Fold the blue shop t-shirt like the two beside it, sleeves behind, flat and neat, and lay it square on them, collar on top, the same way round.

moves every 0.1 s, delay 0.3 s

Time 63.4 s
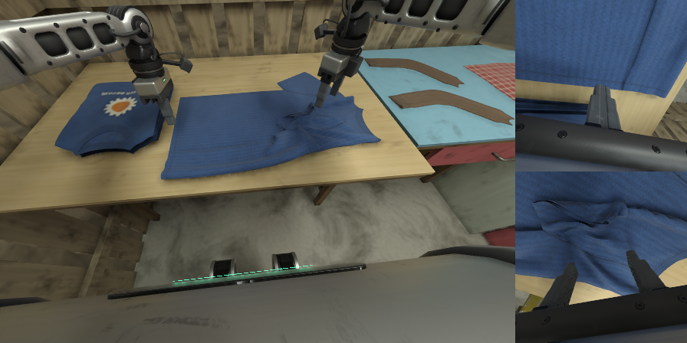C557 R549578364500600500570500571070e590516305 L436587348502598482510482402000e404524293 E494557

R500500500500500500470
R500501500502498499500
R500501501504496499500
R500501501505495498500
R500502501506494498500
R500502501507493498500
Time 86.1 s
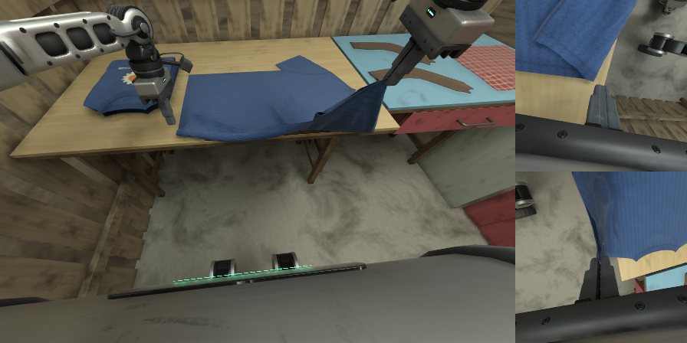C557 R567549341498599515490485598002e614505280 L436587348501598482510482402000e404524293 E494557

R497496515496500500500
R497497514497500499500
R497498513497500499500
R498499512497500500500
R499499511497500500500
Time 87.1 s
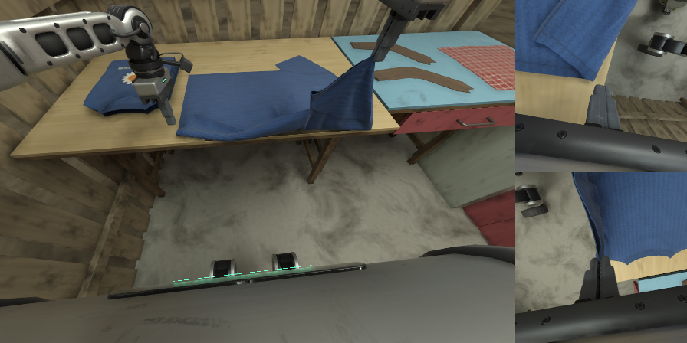C557 R564546356500600501490499599002e600501294 L436587348501598482510482402000e404524293 E494557

hold
hold
hold
R500500499 B501500500
R501500498 B502500500
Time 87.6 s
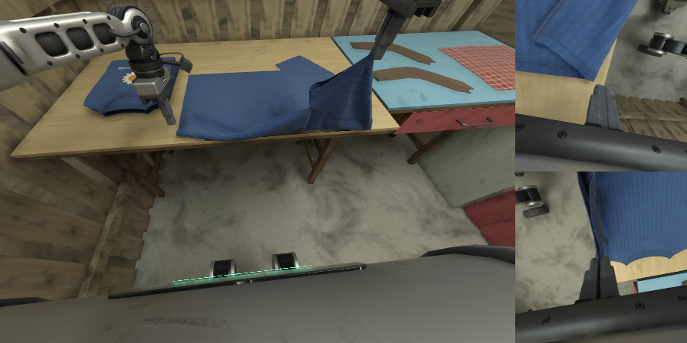C557 R564546357500600500490500599002e600501294 L436587348502598482510482402000e404524293 E494557

R501500497 B503500500
R501500496 B504500500
R500500494 B505500500
R500500494 B506500500
R501500493 B507500500
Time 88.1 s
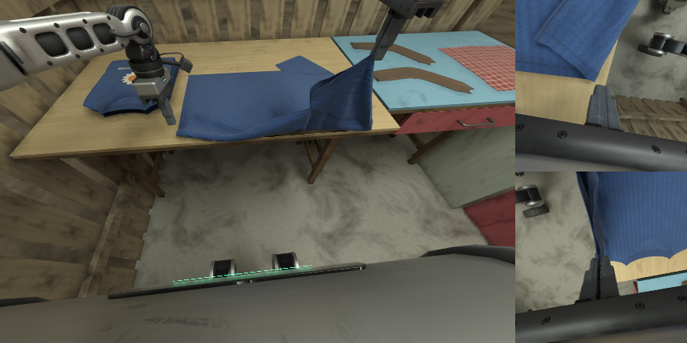C557 R564546356500600500490500599002e600501294 L436587348502598482510482402000e404524293 E494557

R501499492 B509500500
R501500490 B510500500
R501500490 B510500500
R501500489 B511500500
R501500487 B512500500
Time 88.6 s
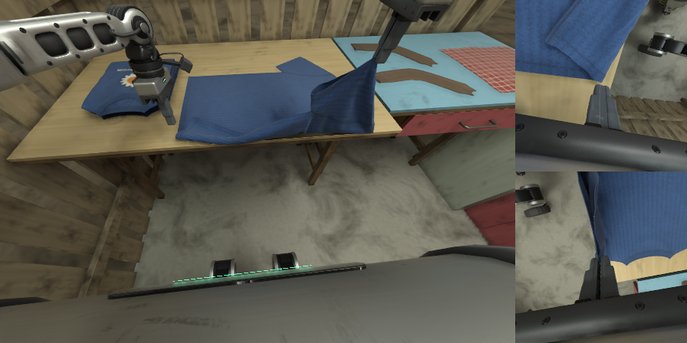C557 R565546352500600501490499599002e603501291 L436587348502598482510482402000e404524294 E494557

R501500487e506497492 B513500500
R502500487 B513500499
R502500486 B514500499
R502500485 B515500500
R501500485 B515500500
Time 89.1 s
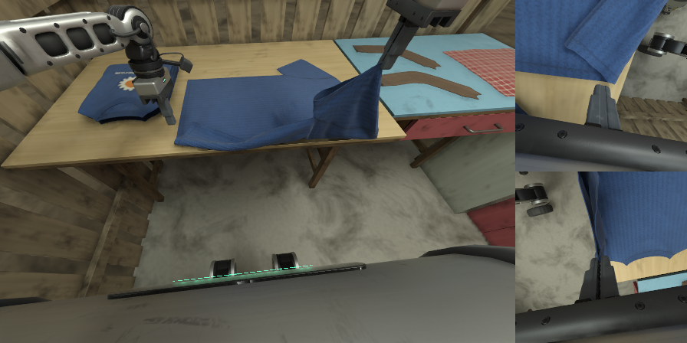C557 R565546346500600501490499599002e607501287 L436587348502598482510482402000e404524293 E494557

R501500484 B515500500
R502499483 B516500500
R502500484499500500500 B517500500
R502500484 B517500500
R502500483 B517500500
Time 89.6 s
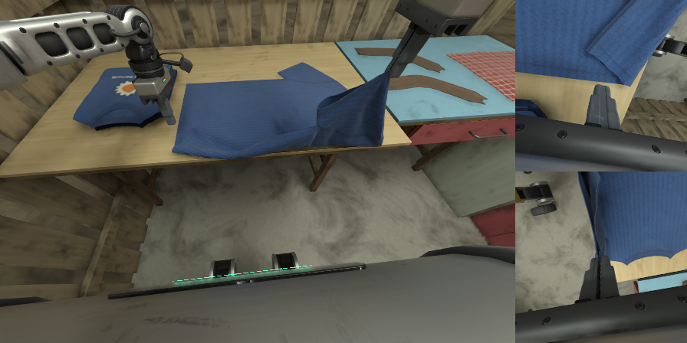C557 R566546337500600501490499599002e612503282 L436587348502598482510482402000e404524294 E494557

R502500482 B517500500
R501500483 B517500500
R501500483 B517500500
R502500482 B517500499
R502500483 B517500499
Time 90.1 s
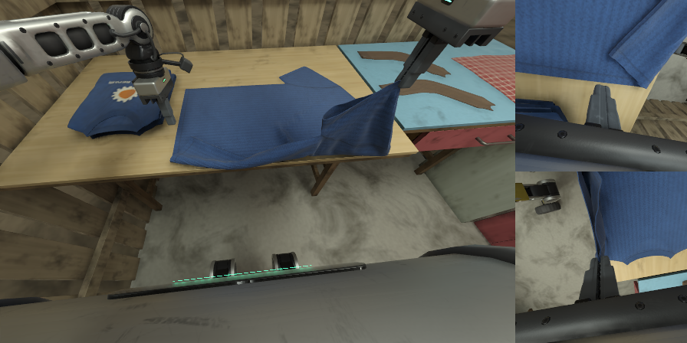C557 R567546328500600500490500599002e616506277 L436587348502598482510482402000e404524294 E494557

R502500484 B517500500
R501500484 B516500500
R501500484 B516500500
R502500484 B515500500
R502500485 B515500500
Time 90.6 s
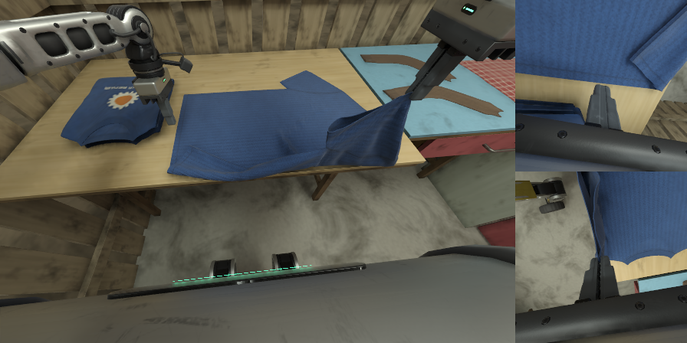C557 R568546318500600500490500599002e620509271 L436587348502598482510482402000e404524294 E494557

R501500485 B514500500
R501500486 B514500500
R501500487 B513500500
R502500488 B512500500
R502499489 B511500500
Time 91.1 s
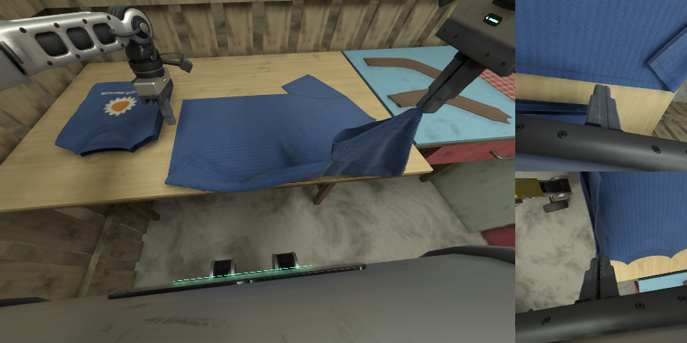C557 R569546310500600500490500599002e623512266 L436587348502598482510482402000e404524294 E494557

R501499490 B511500500
R500500490 B510500500
R501500491 B509500500
R501500492 B507500499
R501500494 B506500499
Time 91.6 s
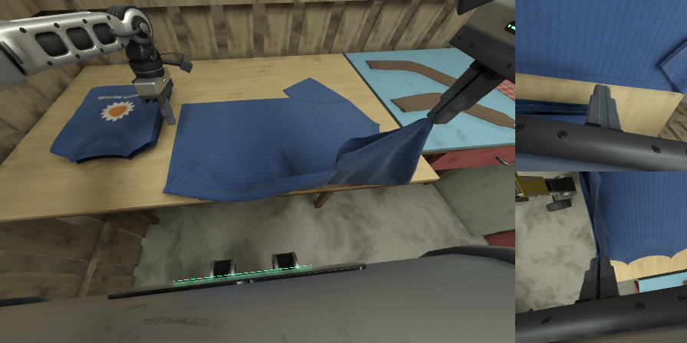C557 R570546304500600500490500599002e624515263 L436587348502598482510482402000e404524294 E494557

R501500495 B505500500
R500500495 B505500500
R500500496 B504500500
R500500498
R500500499
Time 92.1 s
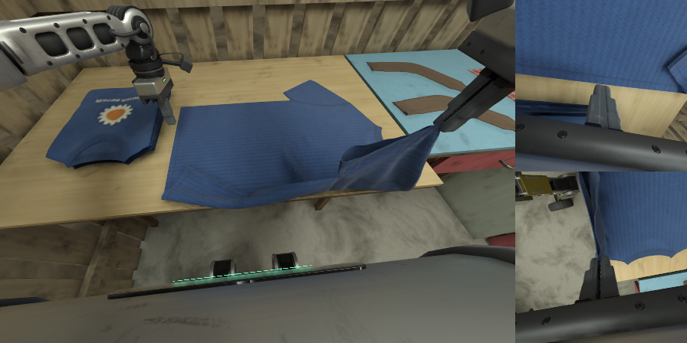C557 R570546300500600500490500599002e625516260 L436587348502598482510482402000e404524294 E494557

hold
hold
hold
hold
hold
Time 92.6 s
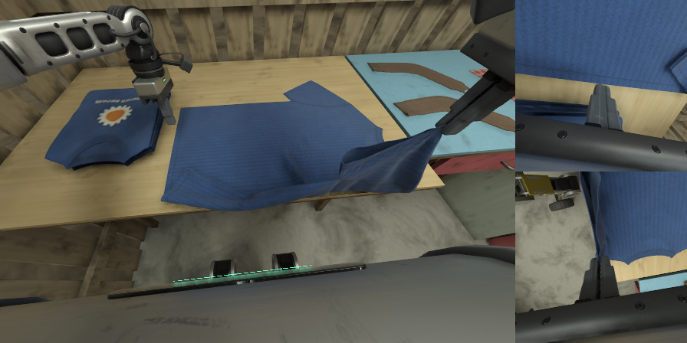C557 R570546299500600500490500599002e625516260 L436587348502598482510482402000e404524293 E494557

hold
L501500496500501500529
L503500492500502500500
L505500489500503500500
L506500486500504500500
L507500482500505500500
L508500480500506500500
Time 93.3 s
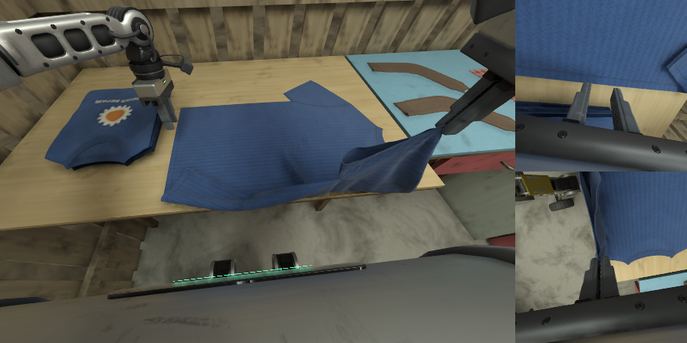C557 R570546299500600500490500599002e625516260 L437587345501598482507482402029e402524292 E494557

L509500478500506500500
L510500477500507500500
L510501477500508499500
L511501477500508499500
L510502477499508500500
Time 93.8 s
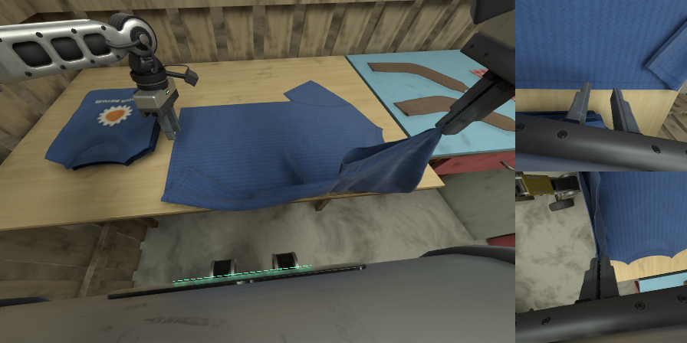C557 R570546299500600500490500599002e625516260 L442587334499599483496483402029e397523288 E494557

L510502478499509500500
L510502480500509500500
L510502482500508500500
L509504484500508500500
L508506485500509500500
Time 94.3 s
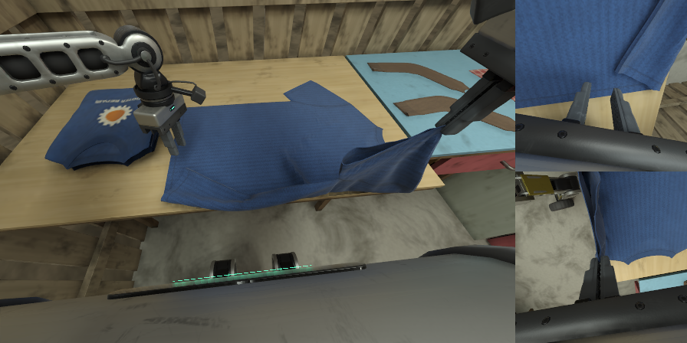C557 R570546299500600500490500599002e625516260 L447588322496599483480483404029e394523286 E494557

L507509487500509500500
L506512490499508500500
L503515494499505500500
L501516496500503500500e501504501
L500516498e500504500
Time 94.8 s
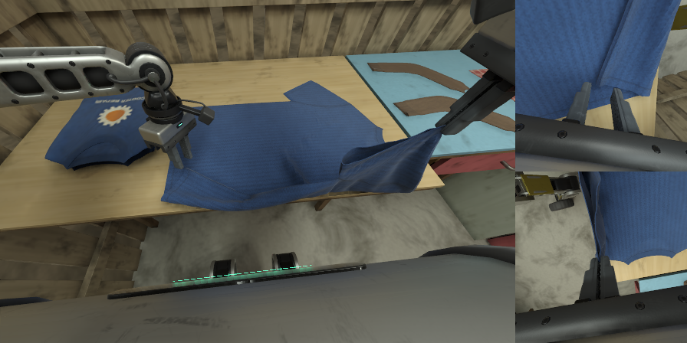C557 R570546299500600500490500599002e625516260 L451592315494598484465483408029e394525286 E494557

L500514498e500506500
L499509499e500504500
L500503500
hold
hold
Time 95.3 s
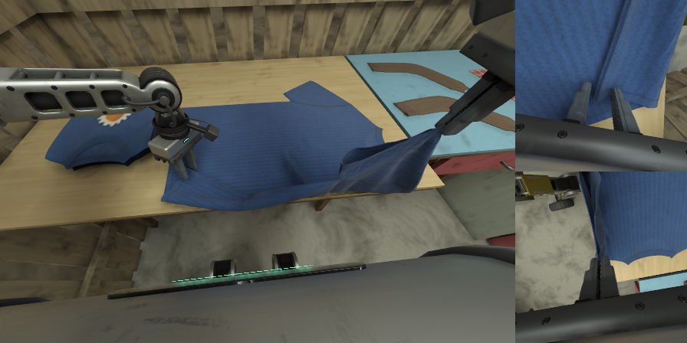C557 R570546299500600500490500599002e625516260 L451599313493598484463482409029e395527287 E494557

hold
L500500500500500500471
hold
hold
L499500499
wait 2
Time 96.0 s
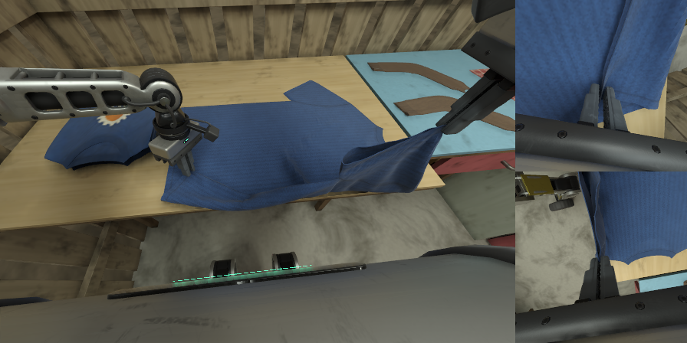C557 R570546299500600500490500599002e625516260 L452599313493598484463483409002e395527287 E494557

L500501500
hold
hold
L500500499
hold
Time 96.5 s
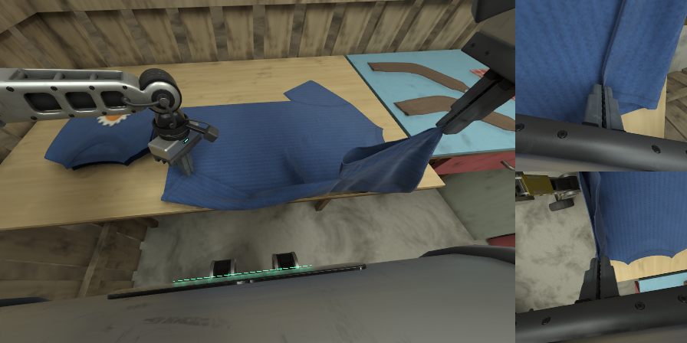C557 R570546299500600500490500599002e625516260 L451599313493598484463483409002e395527287 E494557

L499501499
hold
L499500500500500499500
L500500500
hold
hold
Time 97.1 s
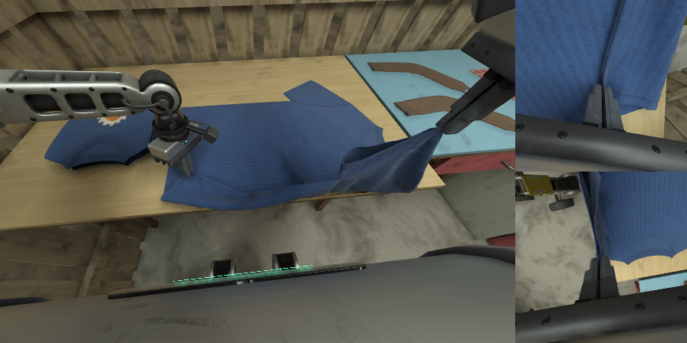C557 R570546299500600500490500599002e625516260 L451599313493598484463483409002e394527286 E494557

hold
L499498499500499500500
L499497499
L499495498500498500500
L500495498501498500500
R499500500 L499494498501498500500
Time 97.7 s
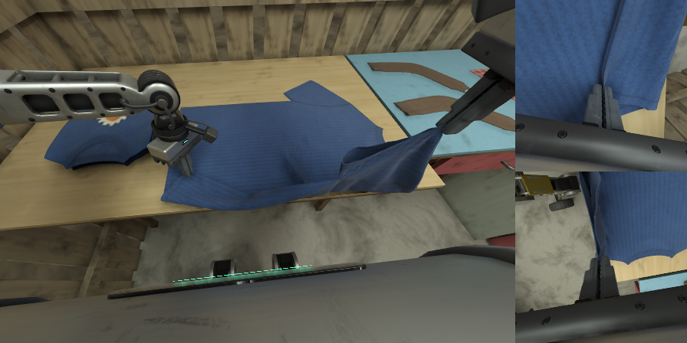C557 R570546299500600500490500599002e625516260 L451599312494599484463483409002e394527286 E494557

L499493497501497500500
L499493496501497500500
L498493496501497500500
R499500500 L497492495501497500500
L497491494500496500500
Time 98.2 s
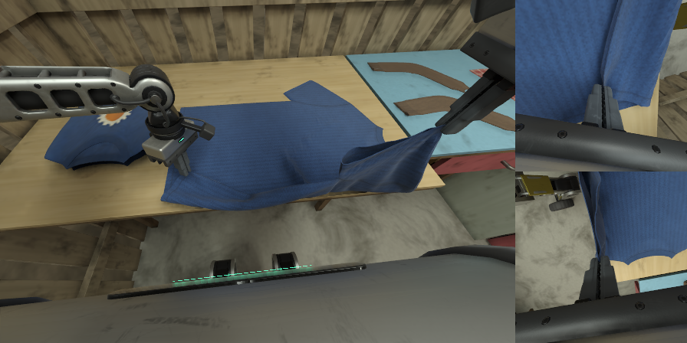C557 R570546299500600500490500599002e625516260 L450596311495599485467484407002e392526284 E494557

R499500499 L497491494501496500500
R499500499500499500500 L497491493501495500500
L496491491501494500500
R499499500 L495491490502494499500
R498499500 L494491489502493499500
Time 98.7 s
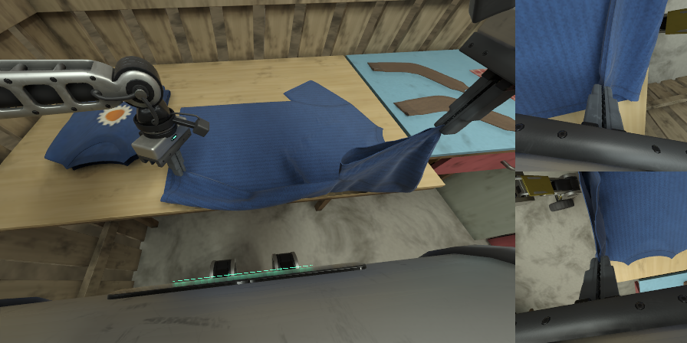C557 R569546299500600500490500599002e625516260 L449591308496599487473486405002e389524281 E494557

L494491488502493500500
R499500500 L493491488502493500500
R499500499 L493491487502493500500
L494492487502494500500
R499500500 L494493488502494500500
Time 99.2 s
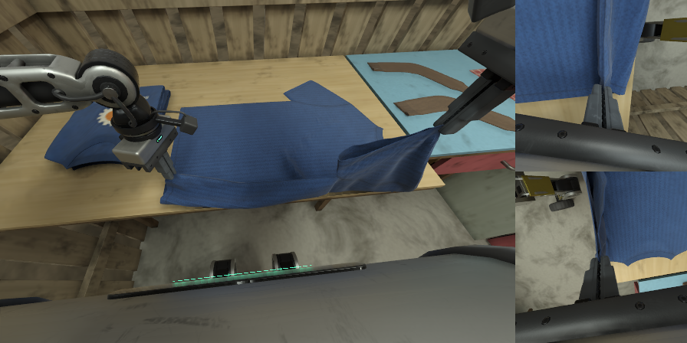C557 R569546299500600500489500599002e625515261 L446586302498599490485490402002e383522274 E494557

R499500500 L495494489501494500500
R498500499 L496495489501494500500
L496495489502495500500
L497496490502496500500
R499500500 L497496490502496500500
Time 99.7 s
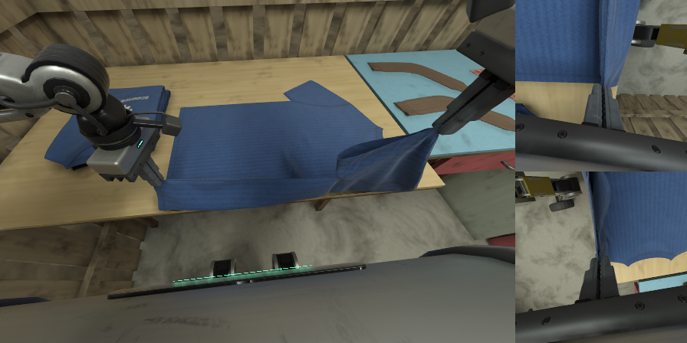C557 R568546299500600500489500599002e625515261 L443582296499600493497493400002e379521267 E494557

R499500500 L497497491502496500500
L498497492502496500500
L498498492501496500500
L498498493501497500500
R499500499 L499498494501498500500
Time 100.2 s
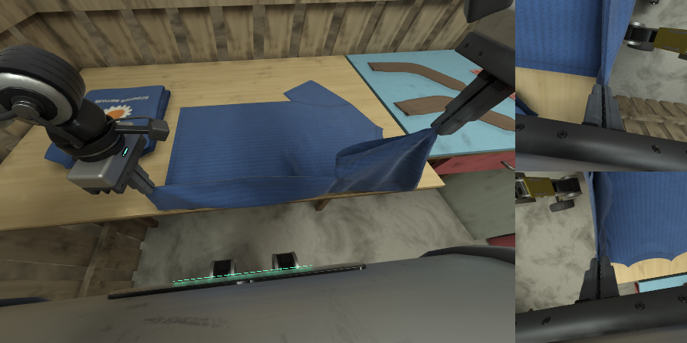C557 R567546299500600500489500599002e624515261 L441580290500600497505497400002e376521261 E494557

L499499495501498500500
L499499495501498500500
hold
hold
hold
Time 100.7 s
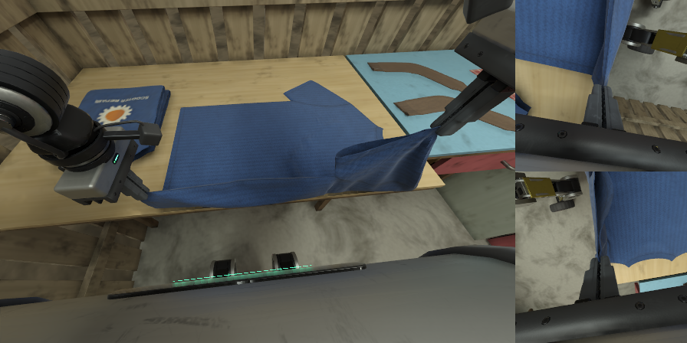C557 R567546298500600500489500599002e624515261 L440579287500600499510499401002e374521258 E494557

hold
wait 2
R499500504499500499500 L500500502498499500500e500497502
R498500509497500499500 L500500505497499500500e502496505
R498501513496500500500 L499501507496500500500
R498502515495500500500 L499501507495500499500
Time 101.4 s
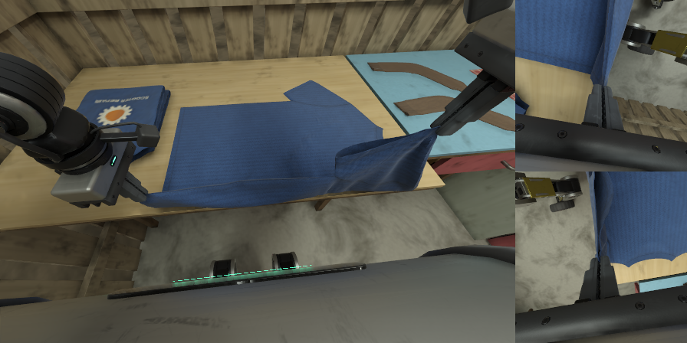C557 R567546299500600500489501599002e624514262 L440579287500600499511499401002e374520259 E494557

R498502516495501499500 L499501508494500499500
R497502518494500499500 L499501509493500499500
R497503520493500499500 L499501509493500499500
R497504521493500499500 L499501510492500499500
R497505521493500499500 L499502510492500499500
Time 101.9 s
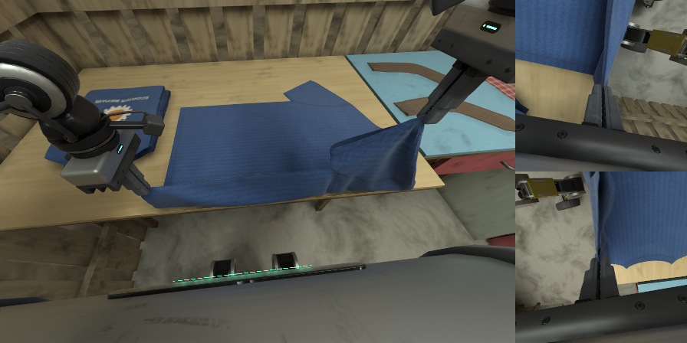C557 R566547307501599490489510599002e620510270 L440580291501599488511488401002e376520262 E494557

R497506522493500499500e486491520 L500503509491500499500
R497507522492500499500e484492521 L499503508491500500500
R497509522492500499500e483495522 L499504508491500500500
R497510521492500499500 L499504508491500499500
R497510521492500499500 L499504508491500499500
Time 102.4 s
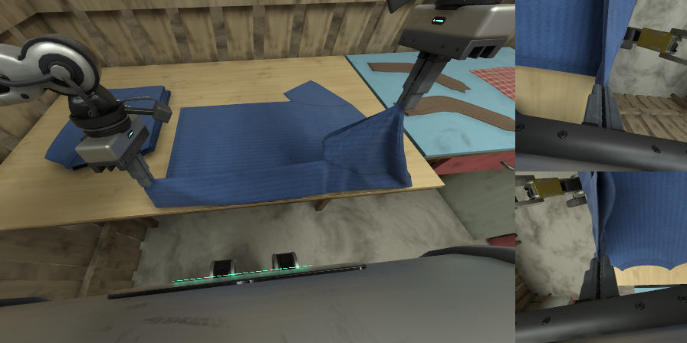C557 R564550319503597475490525596002e613505282 L440581296503596473511473404002e380521269 E494557

R497511519493500499500 L499504507492500499500
R497511518493500499500 L499504507492500499500
R497511516493500500500 L499504506492500499500
R498511515494500500500 L499504506493500499500
R499510513495500499500 L500504505494500500500
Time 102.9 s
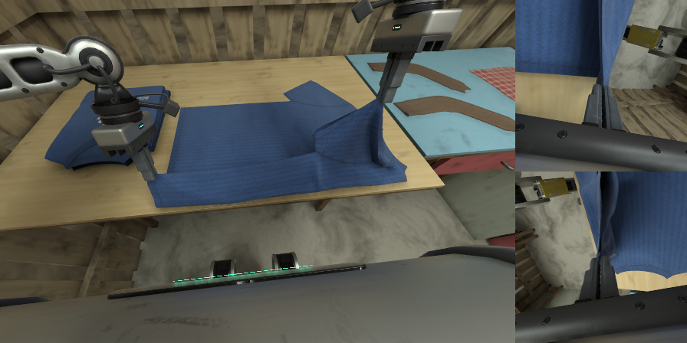C557 R563555330505592461490539591002e603506293 L439583300505590458510457410002e384523275 E494557

R498509511495500499500 L500504504494500500500
R498508509496500499500e486500510 L499503504495500499500
R499507507497500499500e489499507 L499502503496500499500
Re494499504 L500501501498500500500
R500502501
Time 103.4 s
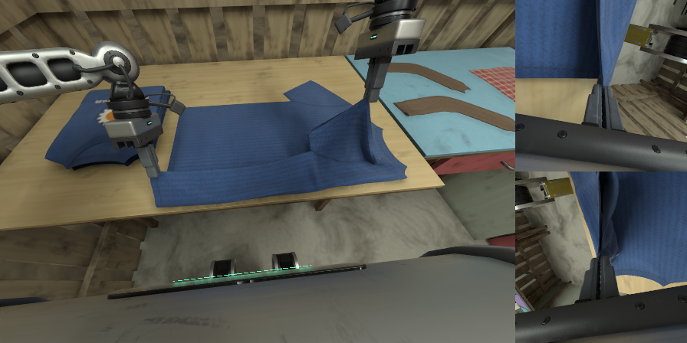C557 R561561337506587452491549587002e594508301 L439585303506585447509447416002e388525279 E494557

hold
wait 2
L500500500
R500499498 L500500499 B501500500
R501499497499500500500 L500500497 B503500500
R501500496 L500500495 B505500500
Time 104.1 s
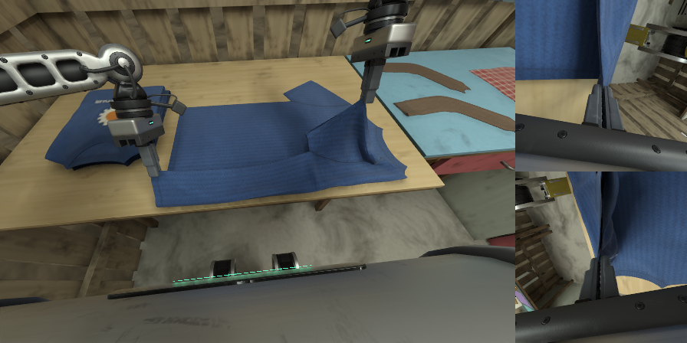C557 R561562338506587451491550586002e593508302 L439586303506584446509445417002e388526280 E494557

R500501494 L501500494 B506500500
R500500492 L501500493 B507500500
R501499491 L501500491 B509500500
R501500490 L501500490 B510500500
R501500489 L501500489 B511500500
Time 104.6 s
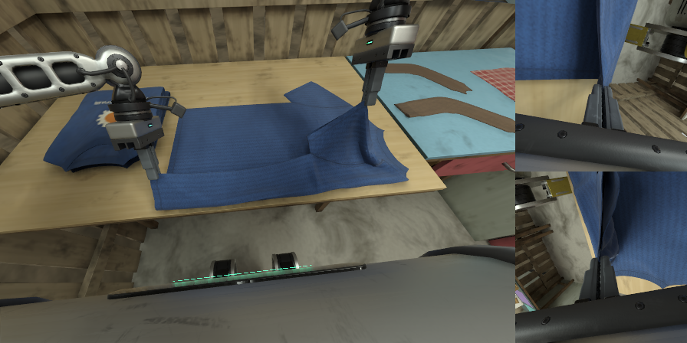C557 R562562335506586450491550586002e595508300 L439586300506584446509446417002e387526279 E494557

R502500488 L501500487 B512500500
R501500487 L501500486e496497494 B513500500
R501500486 L501500486 B514500500
R502500485 L501500486 B515500500
R502500484 L502500485 B516500500
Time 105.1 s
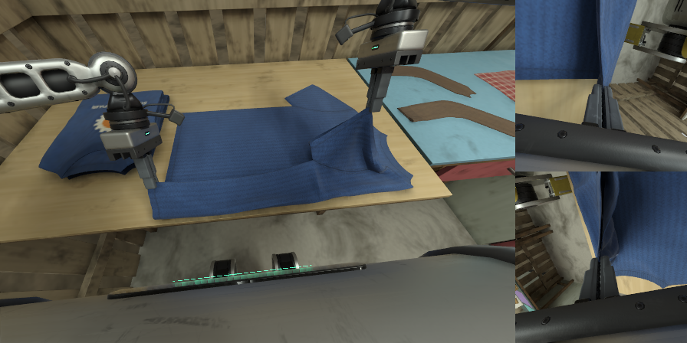C557 R562562329506587450491550586002e600508297 L440586294506584446509446417002e384526276 E494557

R501500484 L502500484 B516500500
R501499484 L502500483 B516500500
R502499484 L501500483 B517500500
R502500483 L501500484 B517500500
R502501484 L502500484 B517500500
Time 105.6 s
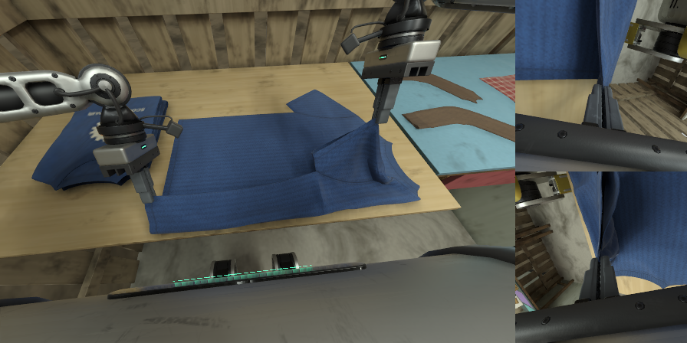C557 R563562320506587450491550586002e605508292 L441586285506584446509446417002e381526272 E494557

R502500484 L502500484 B516500500
R502499484 L501500484 B516500500
R501500484 L501500484 B515500500
R501500485 L502500485 B515500500
R501500486e506499491 L502500486 B514500500
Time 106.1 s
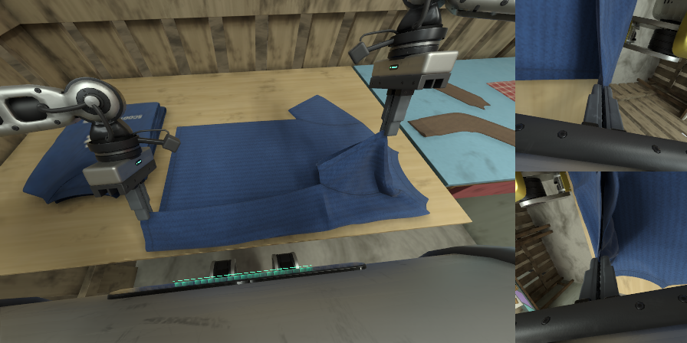C557 R564562311506587450491550586002e610510286 L441586276506584446509446417002e379526268 E494557

R502500487 L501500487e497498495 B513500500
R501499488 L501500488 B512500500
R501500489 L501499489 B511500500
R501500490 L501500490 B510500500
R501500491 L501500492 B509500500
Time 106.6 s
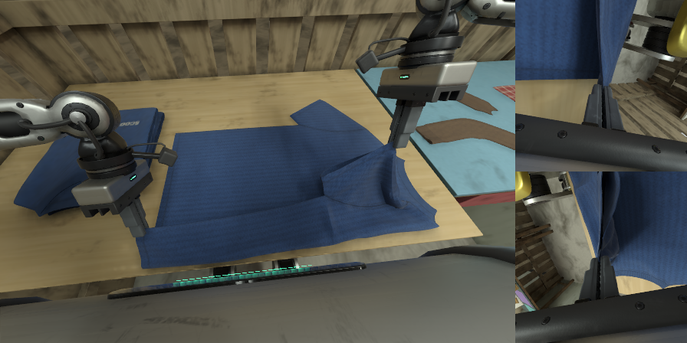C557 R565562304506587450491550586002e614510282 L442586269506584446509446417002e377526265 E494557

R501500493 L501500493 B508500500
R501500495 L500500494 B506500500
R500500496 L500500495 B504500500
R500500496 B503500500
L500500499
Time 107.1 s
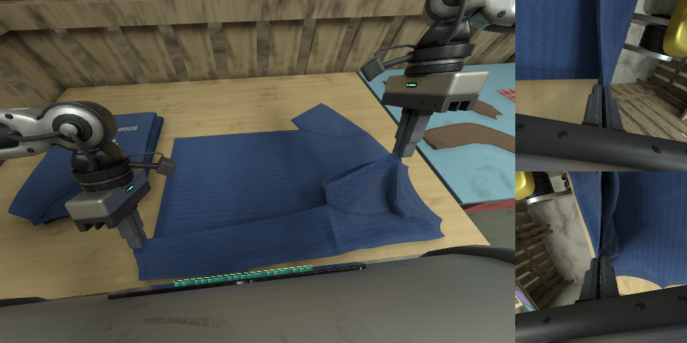C557 R565562300506587450491550586002e616511279 L443586265506584446509445417002e376527263 E494557

hold
L500500499
hold
hold
hold
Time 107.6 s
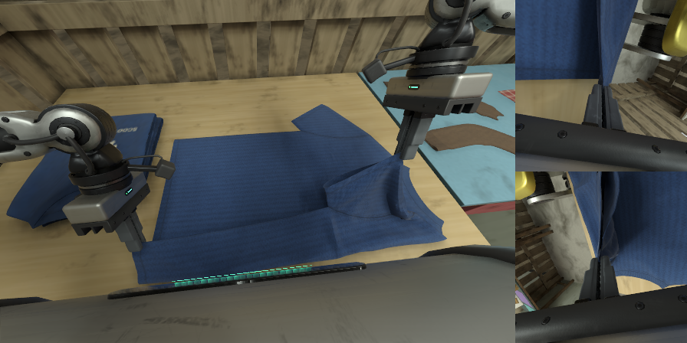C557 R565562298506587450491550586002e616511278 L443586264506584446509445417002e376527262 E494557

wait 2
R500502502499500500500 L500501501
R499505505498500500500 L500502502499500500500
R499507507497500500500 L500502503
R499508508497500500500 L500503503498500500500
R499509509496500500500 L500503503498500499500
R498510510496500500500 L500504504498500499500
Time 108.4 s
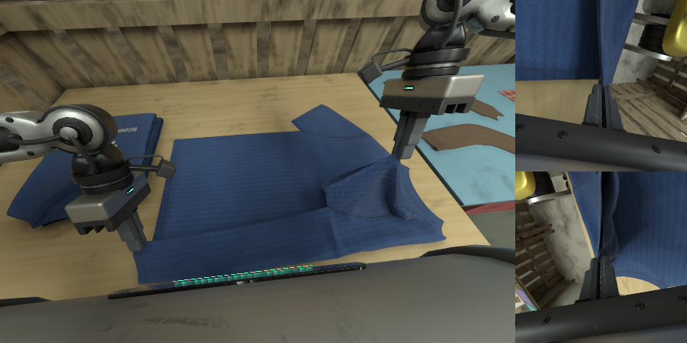C557 R565564300506585448491553585002e615511281 L443587265506583445510445417002e376527263 E494557

R498511510495500499500 L500504504498500500500
R498512510495500499500 L500504504498500500500
R499514510495500500500 L500505504498500499500
R499515510495500500500 L500506504497500499500
R498517510494500499500 L500506504497500500500
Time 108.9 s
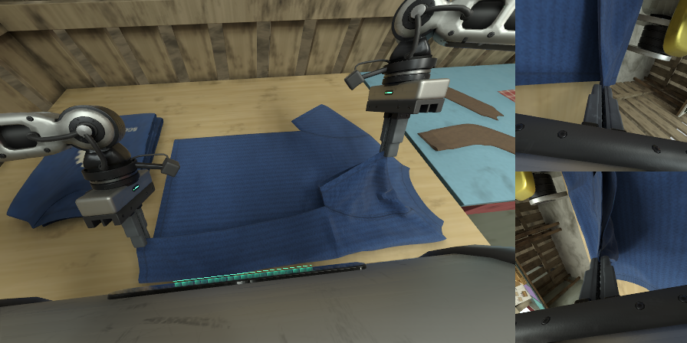C557 R564569305507581441492559580002e611512286 L443589266506581442509442419002e377528265 E494557

R498518510494500499500 L499506504498500500500
R498518509494500500500 L499506504498500500500
R499518508494500500500 L500506503497500500500
R499518507494500499500 L500506503497500500500
R498517506494500499500e485508513 L500506503497500499500
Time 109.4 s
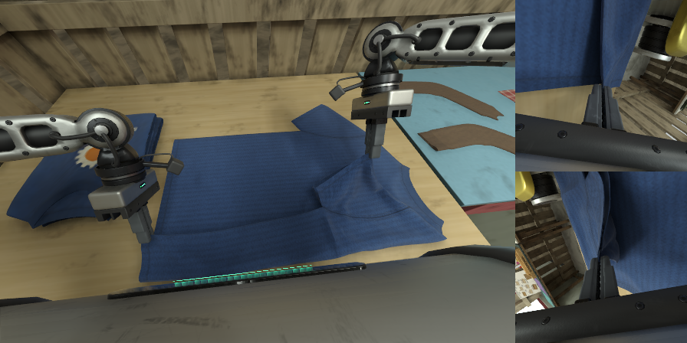C557 R563578310507574433492567573002e605516294 L442592268507579439509438422002e378530267 E494557

R498516505496500499500 L500505502497500499500
R499515505498500500500 L499505501497500500500
R500514504499500500500 L500504501498500500500
R499513503499500500500 L500503501498500500500
R499511502499500500500 L500503501498500500500
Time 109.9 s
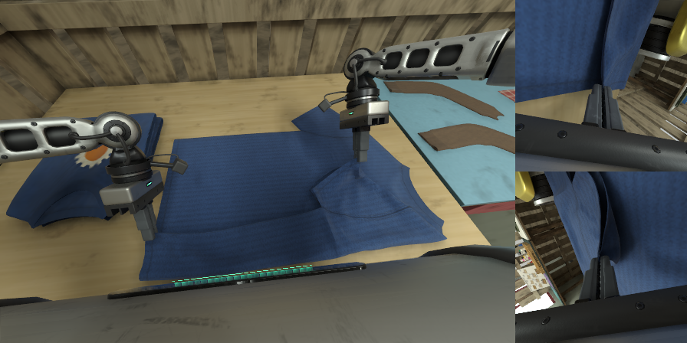C557 R563588314508567426493575566002e597522302 L442595270507574434508433426002e380532269 E494557

R499509502499500500500 L500503501498500500500
R499508502 L500502501498500500500
R500507501499500500500 L500502500498500499500
R500506501 L500501500
R500505500 L500501500499500500500
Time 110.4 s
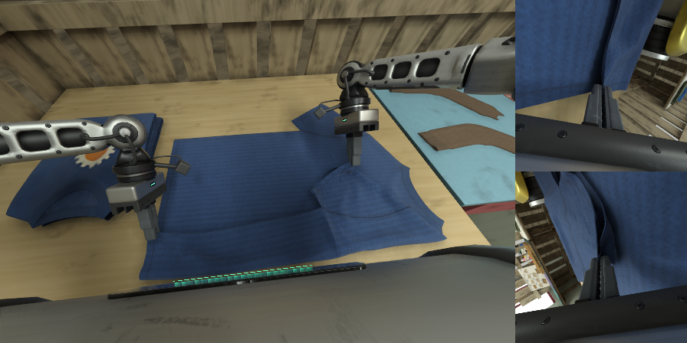C557 R562594315508565425493576565002e594525304 L442597271507572431508431428002e381533271 E494557

hold
hold
R500500500499500500500
hold
hold
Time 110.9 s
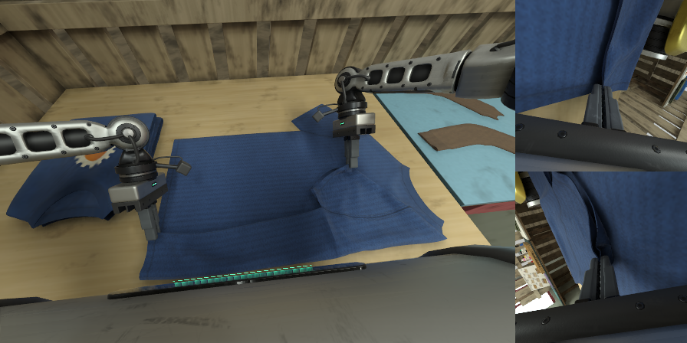C557 R562596316508565424493576564002e593527304 L442597270508571430508429430002e382534271 E494557

R500497499 L500499500
R500494497501500500500 L500497500
R500492495 L500496500
R501491494501500500500 L500496499
R501489493 L500496499501500500500
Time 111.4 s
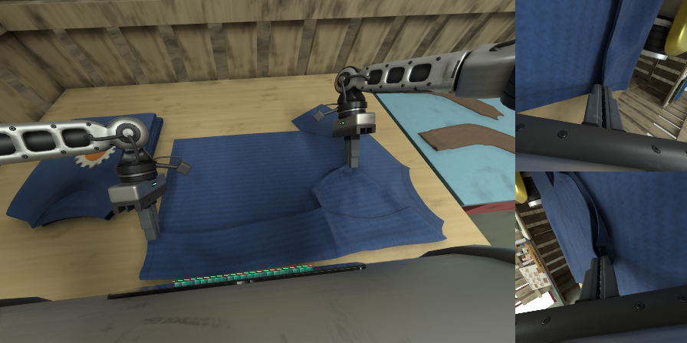C557 R562595315508565424493576564002e594526304 L442597270508571430508430429002e381534271 E494557

R501487492501500500500 L500495498
R502486491501500500500 L500495498501500500500
R502485490501500500500 L500494498
R502484488501500500500e511488490 L500494497501500500500
R502484487502499500500 L500493496
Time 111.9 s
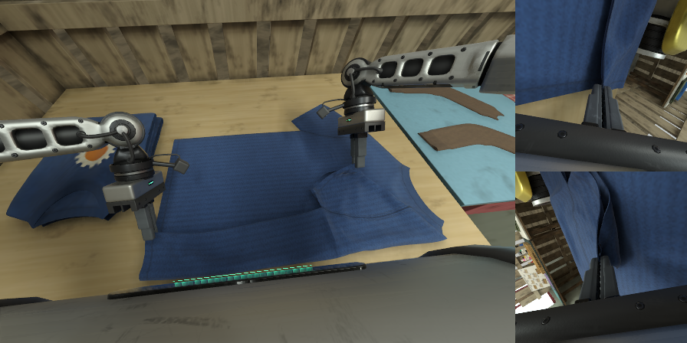C557 R563589311508566426493575566002e599522300 L442594270508572431508431428002e381532270 E494557

R502483485 L500493496501500501500
R502482484501500500500 L501493496501500501500
R503481484502500500500 L501493496502500500500
R503481482503500500500 L500493495502500500500
R503480480503500500500 L500492494502500500500
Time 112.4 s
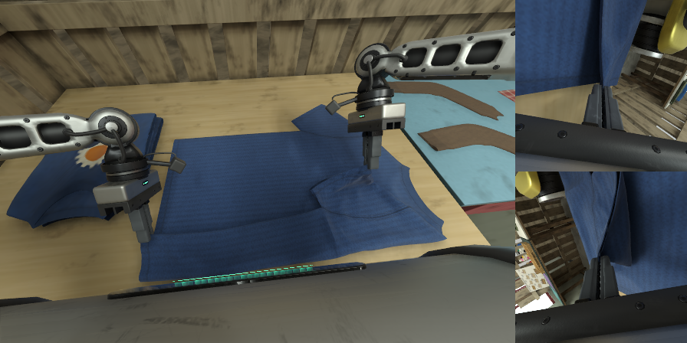C557 R564580303508569428493573568002e606517294 L442591268507573433508432427002e379531268 E494557

R503480479502500501500 L501492493502500500500
R503480478502500501500 L501493493502500500500
R503480477503500500500 L501493492502500500500
R503481477503500500500 L501493492502500501500
R503483477503500500500 L501494492502500501500
